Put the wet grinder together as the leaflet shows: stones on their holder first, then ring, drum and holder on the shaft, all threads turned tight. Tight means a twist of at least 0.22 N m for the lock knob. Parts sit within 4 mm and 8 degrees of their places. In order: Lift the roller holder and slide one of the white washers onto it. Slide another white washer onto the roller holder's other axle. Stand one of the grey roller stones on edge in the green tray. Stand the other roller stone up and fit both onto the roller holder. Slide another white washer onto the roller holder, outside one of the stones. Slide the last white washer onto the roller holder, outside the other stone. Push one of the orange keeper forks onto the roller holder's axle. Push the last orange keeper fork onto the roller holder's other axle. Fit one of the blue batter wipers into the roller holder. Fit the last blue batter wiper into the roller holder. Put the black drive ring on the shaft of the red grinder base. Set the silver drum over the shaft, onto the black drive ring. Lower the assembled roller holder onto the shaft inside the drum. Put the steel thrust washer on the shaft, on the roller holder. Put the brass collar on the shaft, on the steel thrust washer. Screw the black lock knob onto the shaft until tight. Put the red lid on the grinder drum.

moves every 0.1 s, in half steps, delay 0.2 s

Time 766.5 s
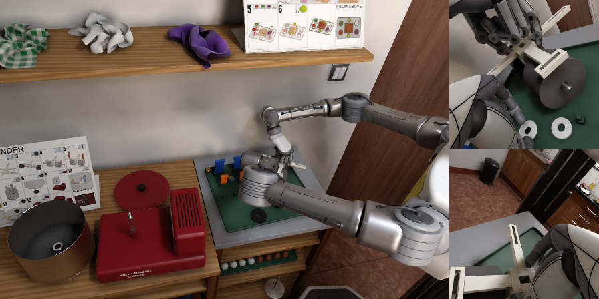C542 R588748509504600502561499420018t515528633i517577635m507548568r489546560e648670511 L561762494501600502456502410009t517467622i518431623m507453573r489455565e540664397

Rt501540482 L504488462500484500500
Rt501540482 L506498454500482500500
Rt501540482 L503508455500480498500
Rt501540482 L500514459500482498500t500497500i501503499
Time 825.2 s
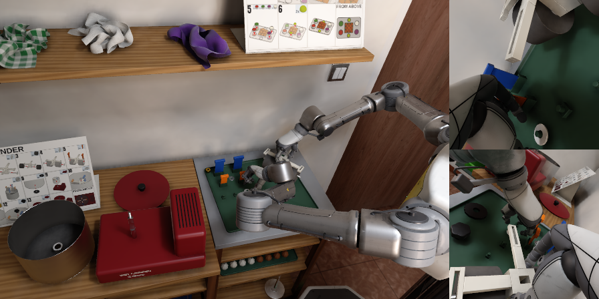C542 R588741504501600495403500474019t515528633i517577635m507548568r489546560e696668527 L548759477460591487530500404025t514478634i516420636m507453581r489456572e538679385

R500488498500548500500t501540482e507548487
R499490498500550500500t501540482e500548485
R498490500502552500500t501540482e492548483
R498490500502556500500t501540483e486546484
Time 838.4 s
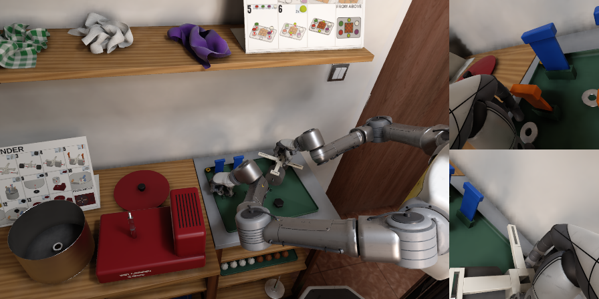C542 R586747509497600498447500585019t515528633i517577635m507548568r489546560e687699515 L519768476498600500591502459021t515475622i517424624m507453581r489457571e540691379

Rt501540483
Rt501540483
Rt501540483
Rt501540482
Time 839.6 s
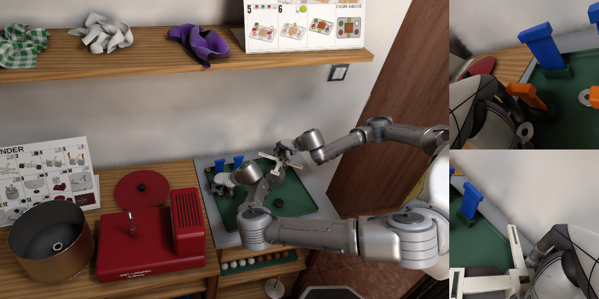C542 R586747508497600498447500585019t515528633i517577635m507548568r489546560e687699515 L519768476498600501591502459017t516473622i518427624m507453581r489457571e541691379

Rt501540483 Lt501495500
Rt501540482 L501502496t501495500i501505500
Rt501540482 Lt500499500i500501500
Rt501540483 Lt500497499i501504498m500500498r500500498
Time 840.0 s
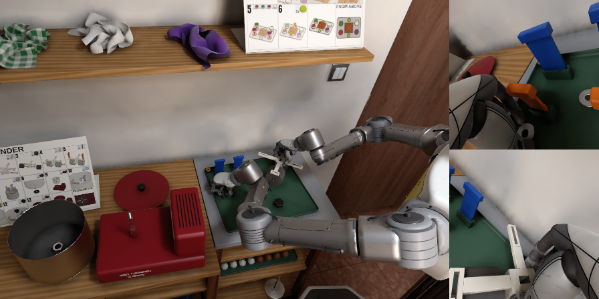C542 R586747509497600498447500585019t515528633i517577635m507548568r489546560e687699515 L519768476497600501591503459011t516469622i518430624m507453580r489457571e541691379

Rt501540483 Lt500496499i501505498m500500496r500500497
Rt501540482 Lt500495499r500500497
Rt501540482 L503502497t500495499m500500496r500500497
Rt501540483 Lt500495499m500500497r500500497
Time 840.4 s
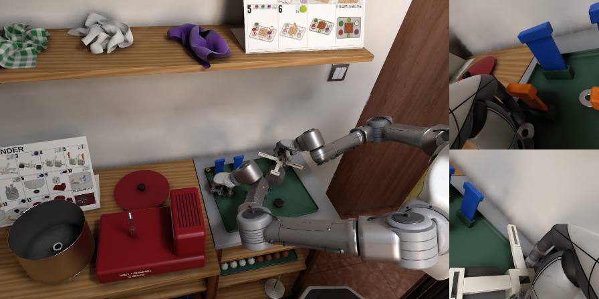C542 R586747509497600498447500585019t515528633i517577635m507548568r489546560e687699515 L519768476497600501591503459011t516469622i518431623m507453578r489456569e541691379

Rt501540483
Rt501540483 Lm500500497r500500497
Rt501540482
Rt501540482 L501498496m500500497r500499497
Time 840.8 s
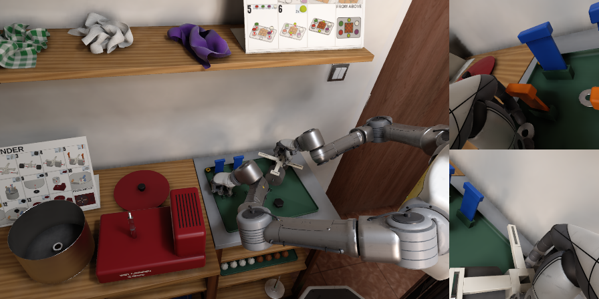C542 R586747509497600498447500585019t515528633i517577635m507548568r489546560e687699515 L519768476497600501591503459011t516469622i518431623m507453574r489456566e541691379

Rt501540482 L501496496
Rt501540483 L503496497m500499498
Rt501540483 L503490497r500499499
Rt501540482 L503482497
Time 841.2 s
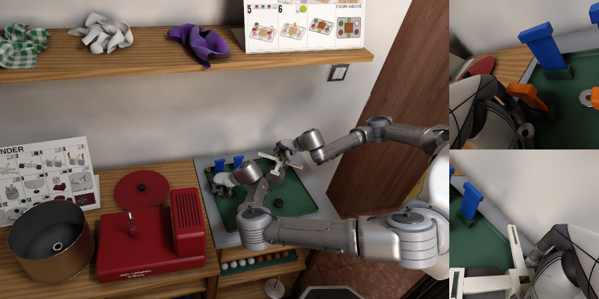C542 R586747509497600498447500585019t515528633i517577635m507548568r489546560e687699515 L519768476498600501591503459011t516469622i518431623m507453571r489456563e540691379

Rt501540482 L501476496
Rt501540482 L501474496t500496499i500504499
Rt501540483 L504476493500502500500t500497499i500503499m500500501r500500501
Rt501540483 L505478487m500500502r500500502
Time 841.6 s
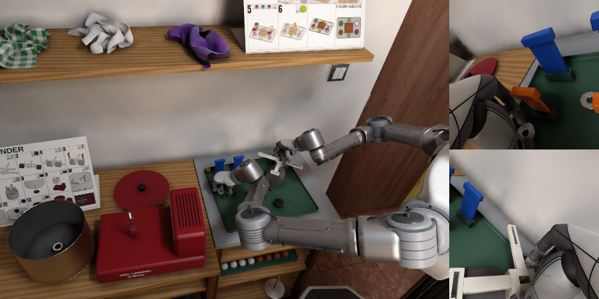C542 R586747509497600498447500585019t515528633i517577635m507548568r489546560e687699515 L519765476498600501591503459011t516469622i518431624m507452570r489455562e539689378

Rt501540482 L508484475500504500500m500500503
Rt501540482 L513492466500506500500r500501502
Rt501540482 L514500469500506498500
Rt501540483 L510504476500504498500
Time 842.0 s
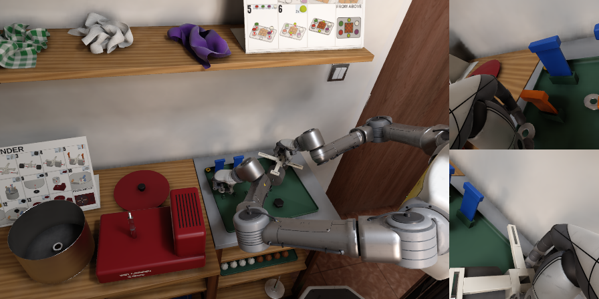C542 R586747509497600498447500585019t515528633i517577635m507548568r489546560e687699515 L521762472497600501590503456011t516469622i518431624m507452573r489455564e537688373

Rt501540483 L506502485t500498500i500502500e498496493
Rt501540482 L502498492500502500500t500499500i500502500
Rt501540482 Lt500500501i500500501m500501507r500501507
Rt501540482 Lt500497501i500503501
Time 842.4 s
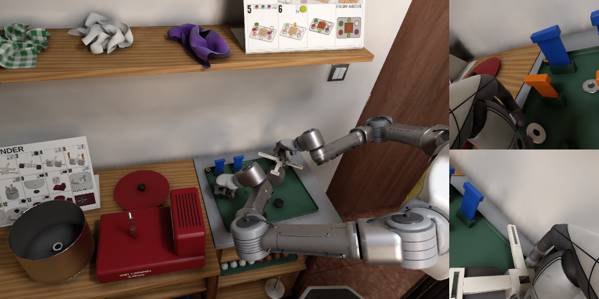C542 R586747509497600498447500585019t515528633i517577635m507548568r489546560e687699515 L522763469498600501589502454007t517466622i518434623m507452573r489456565e536688370

Rt501540483 Lt500496501i500504501m500500506
Rt501540483 Lt501495500i501505500r500500501
Rt501540482 Lt501494500i501506500
Rt501540482 Lt501494500i501506500
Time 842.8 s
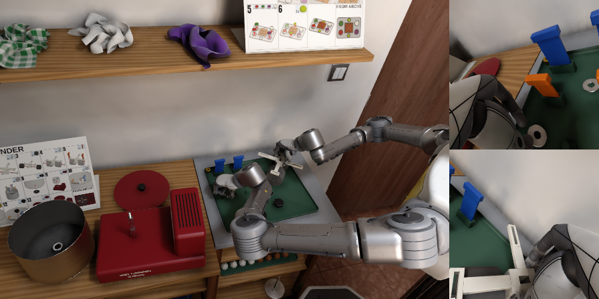C542 R586747509497600498447500585019t515528633i517577635m507548568r489546560e687699515 L522763469498600501589502454001t517462623i519437624m507453580r489457572e536688370

Rt501540482 Lt501495500i500505500
Rt501540483 Lt500498500
Rt501540483 Lt500496499i500504498m500500499r500500499
Rt501540482 Lt500494498i501506497m500500496r500500497
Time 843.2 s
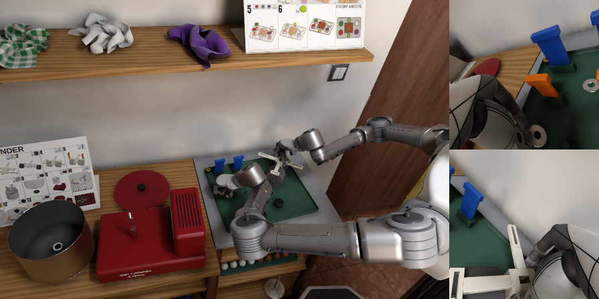C542 R586747509497600498447500585019t515528633i517577635m507548568r489546560e687699515 L522763469498600501589502454000t518457623i519442624m507453580r489457571e536688370

Rt501540482 Lr500500497
Rt501540482 Lt500497499i500503499m500500497r500500497
Rt501540482 Lm500500497r500500497
Rt501540482 Lm500500497r500499497
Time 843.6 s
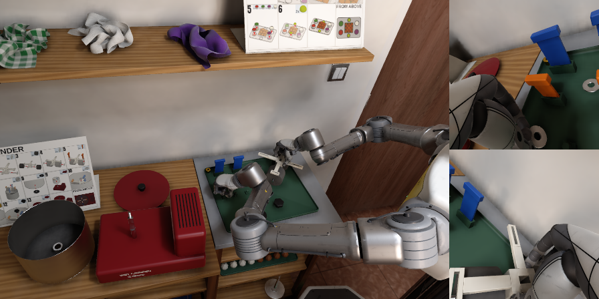C542 R586747509497600498447500585019t515528633i517577635m507548568r489546560e687699515 L522763469498600501589502454000t519456622i519444624m507453576r489457568e536688370

Rt501540483 L501494496i501503498
Rt501540483 L501488496
Rt501540482 L502484499
Rt501540482 L502486499
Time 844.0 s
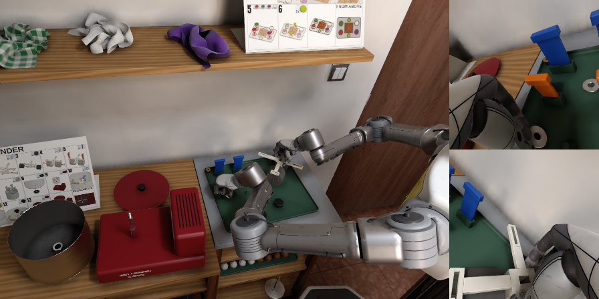C542 R586747509497600498447500585019t515528633i517577635m507548568r489546560e687699515 L522762469498600501589502454000t519456622i520443624m507453573r489456565e536687370

Rt501540482 L501490496
Rt501540482 L501494496
Rt501540482 Lt500498499
Rt501540483 Li500502499
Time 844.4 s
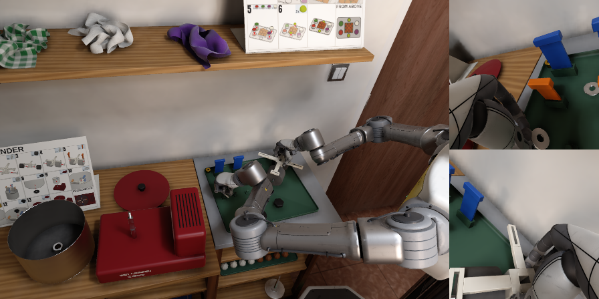C542 R586747509497600498447500585019t515528633i517577635m507548568r489546560e687699515 L522760469498600501589502454000t519456622i520443624m507453573r489456565e535686370

Rt501540482
Rt501540482 Lt500501501i500497502
Rt501540482 Lt497514509i497481511m500500502r500500501
Rt501540482 Lt494529514i496460513r500500503
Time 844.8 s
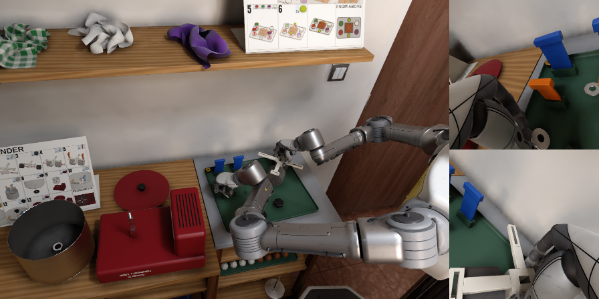C542 R586747509497600498447500585019t515528633i517577635m507548568r489546560e687699515 L522760469498600501589502454000t519456622i520443624m507453573r489456565e535686370

Rt501540482 Lt492542511i497452507m500500502r500501505
Rt501540482 Lt494536503m500500505r500501505
Rt501540482 Lt496525497i501484497
Rt501540482 Lt498515496i501494498
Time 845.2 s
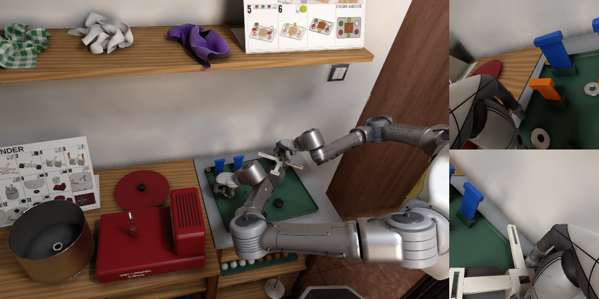C542 R586747509497600498447500585019t515528633i517577635m507548568r489546560e687699515 L522760469498600501589502454049t512490637i516397637m507453575r489456569e535686370

Rt501540482 Lt499508498i500497499
Rt501540482 Lt500501499i500501500
Rt501540482 Lt501494501i500504501
Rt501540482 L502496499500502500500t502490501i500507501
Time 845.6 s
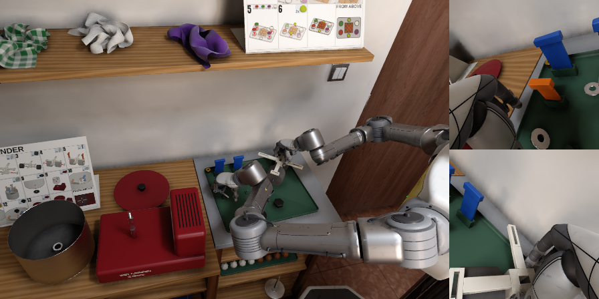C542 R586747509497600498447500585019t515528633i517577635m507548568r489546560e687699515 L522760469498600501589502454073t509510633i516390635m507453580r489457571e535686370

Rt501540482 L502494499498506501500t502490501i500507500
Rt501540482 L503494497495508503500t501494500i500504498
Rt501540482 L503494497495508503500
Rt501540482 L502494499498508501500t500498498i499503498
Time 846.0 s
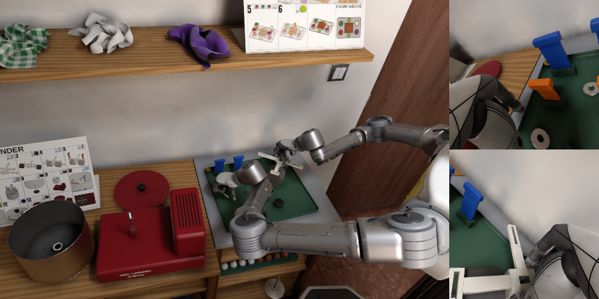C542 R586747509497600498447500585019t515528633i517577635m507548568r489546560e687699515 L522760469498600500588502452056t510499636i517401637m507453580r489457571e535686370

Rt501540482 L502494499496508501500t501495500i500507500
Rt501540482 L503494497495508503500t502491500i500510500
Rt501540483 L505494497495510503500t502490500i500511500
Rt501540482 L505494497495510503500t502490500i500511500
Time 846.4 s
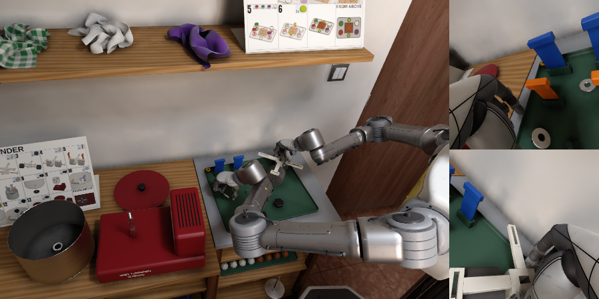C542 R586747509497600498447500585019t515528633i517577635m507548568r489546560e687699515 L522759469496600496584501446046t511493634i516409635m507453580r489457571e534684371

Rt501540482 L503494497498508501500t502490500i500505500
Rt501540482 L503496497498508501500t501491500i500505500
Rt501540482 L503496497495510503500t499500500
Rt501540482 L504496499495510503500t499504500i500500501
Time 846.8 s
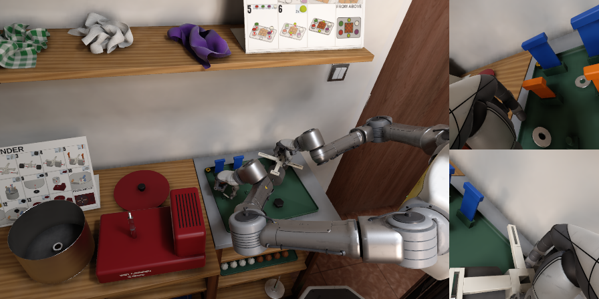C542 R586747509497600498447500585019t515528633i517577635m507548568r489546560e687699515 L522759469494600494581501441031t513482634i516418635m507453580r489457571e534683371

Rt501540482 L504496499495508503500t500502500i500501500
Rt501540482 L505496497497508503500t501496500
Rt501540482 L503496497497508503500
Rt501540482 L503496497495508503500i500504500
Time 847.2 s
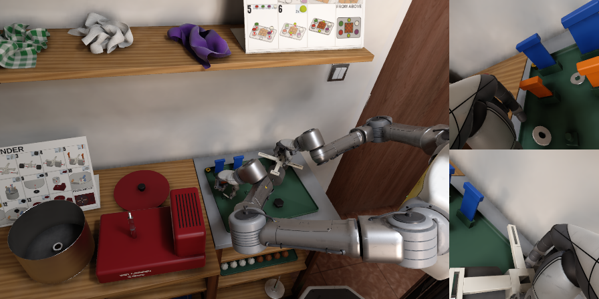C542 R586747509497600498447500585019t515528633i517577635m507548568r489546560e687699515 L523759469491599491576500436031t513483634i516419636m507453580r489457571e534682371

Rt501540482 L502496499496508501500t500499500i499500500e499490510
Rt501540482 L504498499498508501500t500499500i500499500
Rt501540482 L503498497498506501500
Rt501540482 L503498497500504502500
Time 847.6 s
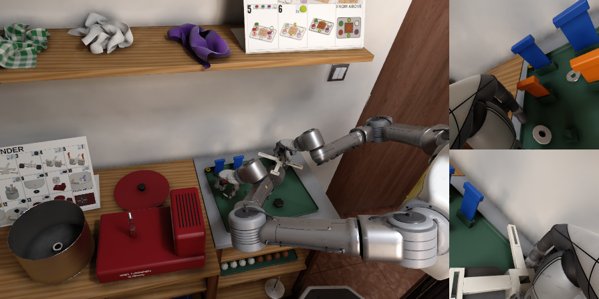C542 R586747509497600498447500585019t515528633i517577635m507548568r489546560e687699515 L523758469489599488572500431025t514479634i516422635m507453580r489457571e533680372

Rt501540482 L501496496500502502500
Rt501540482
Rt501540482
Rt501540482 L502498499
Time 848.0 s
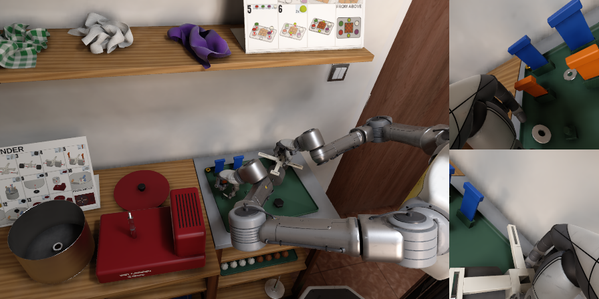C542 R586747509497600498447500585019t515528633i517577635m507548568r489546560e687699515 L523758469487598487570500429026t514478634i516420635m507453580r489457571e533680372

Rt501540482
Rt501540482
Rt501540482
Rt501540482 L503498497
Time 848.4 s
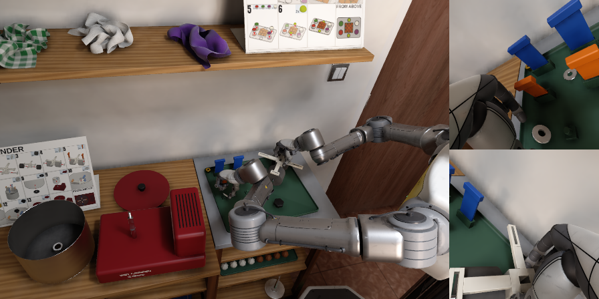C542 R586747509497600498447500585019t515528633i517577635m507548568r489546560e687699515 L523759469488598487570500429026t514478634i516420635m507453580r489457571e533680372

Rt501540482 L504502499
Rt501540482 L506510501500498500500
Rt501540482 L507518504500496500500
Rt501540482 L509520504500494500500t501497500i500502500
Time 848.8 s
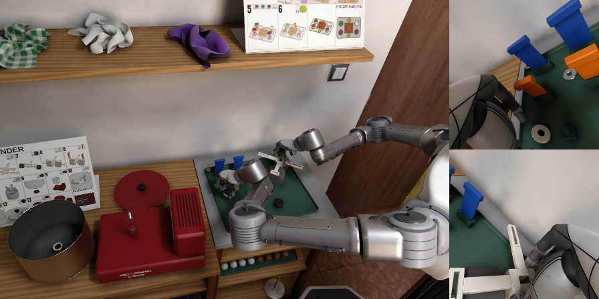C542 R586747509497600498447500585019t515528633i517577635m507548568r489546560e687699515 L524760469488598487571500429026t514478634i516420635m507453580r489457571e534681373

Rt501540482 L510516502t501495500i500504500
Rt501540482 L508510502i500504500
Rt501540482 L504504499t501496500i500504500
Rt501540482 Lt501496500i500504500
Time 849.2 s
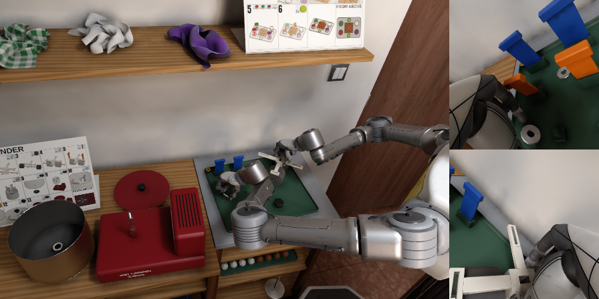C542 R586747509497600498447500585019t515528633i517577635m507548568r489546560e687699515 L525764470488598487573499431021t514475634i517423635m507453580r489457571e536684375

Rt501540482 Li500504500
Rt501540482 Lt501496500i500504500
Rt501540482 Lt501496500i500504500
Rt501540482 Li500505500
